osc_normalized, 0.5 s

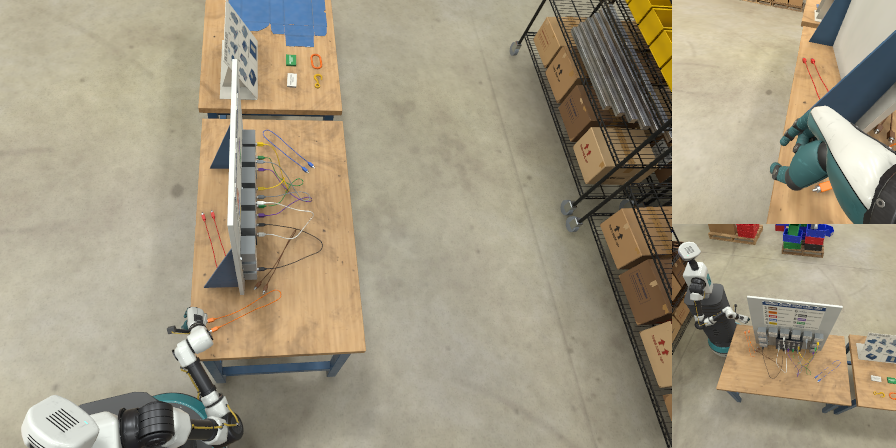R 402 -254 109, 13 45 -88, 95 -32 -2, 16, tips 14 25 124, 15 69 126, 6 43 74, -10 41 66, -21 40 59. Base. Camera -171 -479 1968, 41 -22 -88, -25 -96 12

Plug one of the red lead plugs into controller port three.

[0.001, 0.000, -0.001, 0.000, 0.000, 0.000, 0.67, 0.000, 0.000, 0.000, 0.000, 0.000, 0.000, 0.000, 0.000, 0.000, 0.000, 0.000, 0.000, 0.000, 0.000, 0.000, 0.554, 0.502, -0.494]
